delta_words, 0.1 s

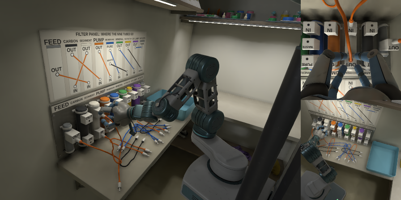R -180 424 749, -80 38 47, -59 -65 -48, 36, tips 0 -27 158, 28 0 157, 0 28 157, -30 0 158. Base. Camera 1472, 3 40 92, 100 -8 0

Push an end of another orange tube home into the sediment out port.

R right 1 down 3 tipaway 1 tipleft 1 close 2t500500499i499500500m500499500r503500500 B500500500
